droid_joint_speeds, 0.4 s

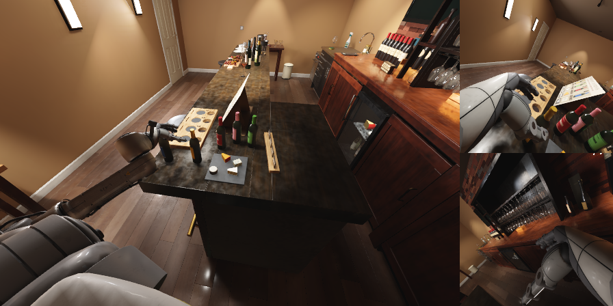R joints 17 56 -4 124 17 -68 122, 669 -431 352, 80 44 -40, 48 -88 1, 104, tips 9 -10 133, 25 112 135, 6 113 135, -11 113 131. L joints -15 55 8 125 11 -50 121, 554 532 210, 79 -36 -50, -42 -91 0, 74, tips 11 -6 134, 26 -97 135, 6 -96 135, -11 -43 71. Torso joints 931. Base. Head 29 41. Camera 127 41 637, 66 37 -66, 49 -87 0

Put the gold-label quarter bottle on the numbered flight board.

[0.00, 0.00, 0.00, 0.00, 0.00, 0.00, 0.00, 0.00, 0.000, 0.000, 0.000, 0.000, 0.000, 0.000, 0.000, 0.000, 0.000, 0.000, 0.000, 0.000, -0.16, -0.32, -0.07, -0.32, -0.24, 0.43, -0.14, 0.28, 0.000, 0.000, 0.000, 0.000, 0.000, 0.000, 0.000, 0.000, 0.000, 0.000, 0.000, 0.000, 0.002, 0.000, 0.000, 0.000, 0.00, 0.00]
